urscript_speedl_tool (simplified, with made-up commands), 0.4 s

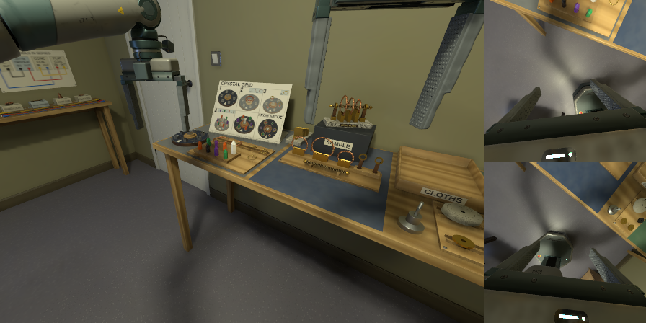R 163 71 264, 0 100 0, 99 0 -16, 128. L -224 173 537, 0 100 0, 99 0 -16, 128. Base. Head 9 28. Camera 385, 0 47 88, 100 0 0

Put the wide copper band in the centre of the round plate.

right: speedl(in_tool([0.000, 0.000, 0.000, 0.00, 0.00, 0.00]), a=5)
right: rq_move(0)
left: speedl(in_tool([0.000, 0.000, 0.000, 0.00, 0.00, 0.00]), a=5)
left: rq_move(0)
set_base([0.175, 0.046, -0.177])
set_head([0.00, 0.00])
